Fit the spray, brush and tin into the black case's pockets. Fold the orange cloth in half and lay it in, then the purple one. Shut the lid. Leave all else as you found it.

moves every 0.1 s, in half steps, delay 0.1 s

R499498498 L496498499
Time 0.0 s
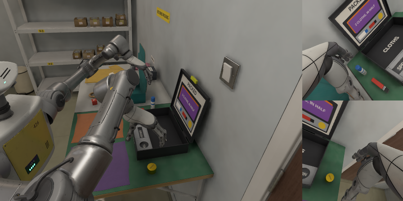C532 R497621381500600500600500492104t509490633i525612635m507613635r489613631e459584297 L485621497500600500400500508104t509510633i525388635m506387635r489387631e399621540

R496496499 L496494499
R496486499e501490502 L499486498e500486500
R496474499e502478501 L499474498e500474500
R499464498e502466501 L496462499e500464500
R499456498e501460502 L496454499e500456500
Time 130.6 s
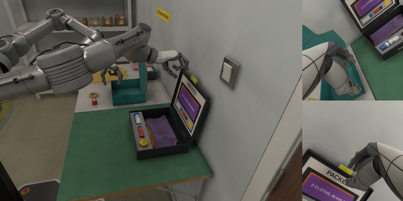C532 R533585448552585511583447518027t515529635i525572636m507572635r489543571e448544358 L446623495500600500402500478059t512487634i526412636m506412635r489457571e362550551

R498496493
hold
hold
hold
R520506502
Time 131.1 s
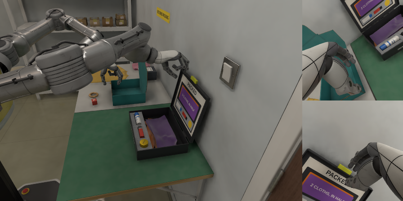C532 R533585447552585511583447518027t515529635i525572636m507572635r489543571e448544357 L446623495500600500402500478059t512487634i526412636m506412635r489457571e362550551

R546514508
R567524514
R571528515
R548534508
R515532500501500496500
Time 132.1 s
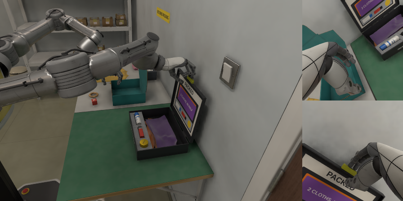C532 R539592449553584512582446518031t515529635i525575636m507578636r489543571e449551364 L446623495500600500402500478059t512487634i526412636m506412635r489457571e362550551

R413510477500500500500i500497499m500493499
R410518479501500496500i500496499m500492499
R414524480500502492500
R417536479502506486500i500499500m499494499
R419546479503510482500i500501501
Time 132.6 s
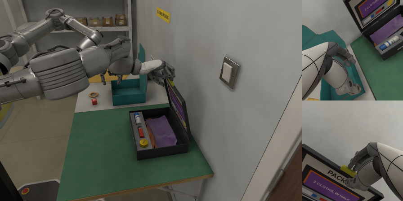C532 R517594444560579513577439516026t515529635i526571635m507572635r489543571e449545351 L446623495500600500402500478059t512487634i526412636m506412635r489457571e362550551

R422554480502510486500
R430562483500510492500i500501500m500499501
R434572482499510496500m500501503e505524531
R440582484500510500500m500504505e499506552
R448590484499510502500m500509507e492496573
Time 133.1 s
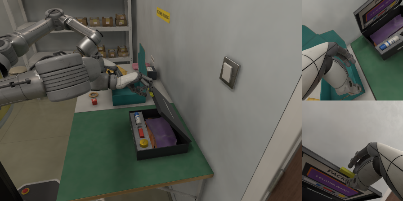C532 R496607440570571510570429509022t515529635i526572635m506562630r489543571e449548354 L445623495500600500402500478059t512487634i526412636m506412635r489457571e362550551

R457594485499510504500m501515508e487494582
R462598486499510504500m501521510e485504590
R471598487499510502500m501526512e481514597
R480596490499510502500m501531514e479526594
R475586492499510502500m500505501e473526594
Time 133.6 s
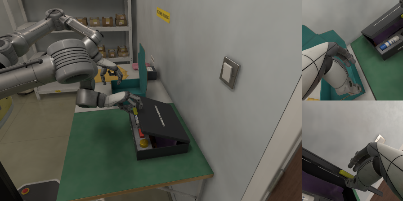C532 R485631437570571504571430503030t515528635i526572635m507576637r489543571e446547376 L446624495500600500402500478059t512487634i526412636m506412635r489457571e362550550

R473568492500508500500t500501499m500495498e476530576
R479556494498508499500m500492498
R487548496t500501499
R493542496499504502500
R497534497500504500500t500502500
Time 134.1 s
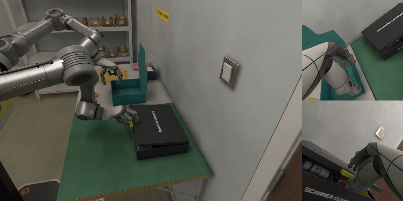C532 R480648435570571499571430499029t515528634i526572635m507573636r489543571e441557392 L446623495500600500402500478059t512487634i526412636m506412635r489457571e362550551

R497530497500504500500
R497524497
R497520497500502500500t501503500
R499510498t501504500
hold
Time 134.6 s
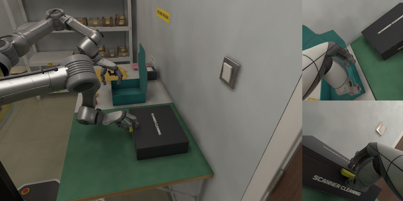C532 R480655435570571497571430497029t515529634i526573635m507574636r489543571e441564394 L446623495500600500402500478059t512487634i526412636m506412635r489457571e362550551

Rm500498499
Rm500497499
R497502497t500499499i500501500m500498499
R481500494501500502500t499495499i500505500m500502500
R461494490501500504500t498490500i500509500m500506500
R450466487t498489500i500512499m500510499
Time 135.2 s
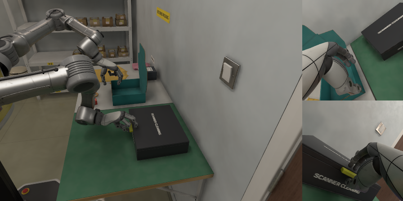C532 R477655435570572497572430497034t515527634i526577635m507577635r489543571e441565395 L446624495500600500402500478059t512487634i526412636m506412635r489457571e362550551

R446436485t498489500i500510500m500511500
R448420486i500506500
R452422487
R463436491t500498500e484444504
R475456494e479452514
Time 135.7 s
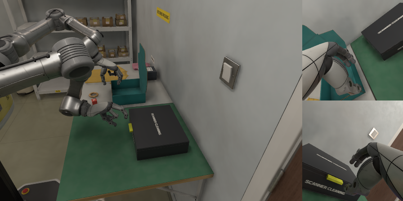C532 R464638432569573498572431497058t513514634i526589635m507588635r489543571e439552394 L446623495500600500402500478059t512487634i526412636m506412635r489457571e362550551

R487476496e483472516
hold
hold
hold
hold
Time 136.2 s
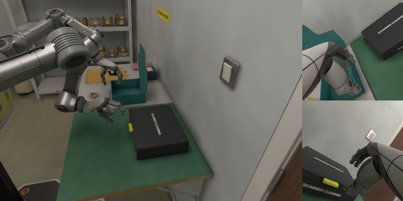C532 R462634431569573497572431497059t512513634i526589635m507588635r489543571e436545396 L446623495500600500402500478059t512487634i526412636m506412635r489457571e362550551

hold
R498498499
hold
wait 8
R499500498
hold
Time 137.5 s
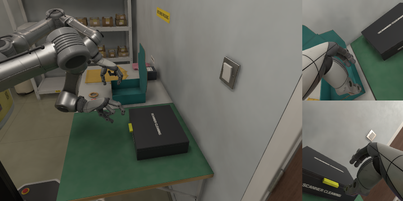C532 R462634431569573497572431497059t512513634i526589635m507588635r489543571e436545396 L446623495500600500402500478059t512487634i526412636m506412635r489457571e362550551

hold
R499498498
hold
hold
hold
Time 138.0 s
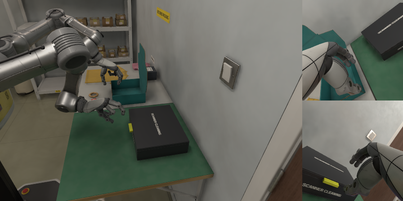C532 R462635431569573497572431497059t512513634i526589635m507588635r489543571e436545396 L446623495500600500402500478059t512487634i526412636m506412635r489457571e362550551

done
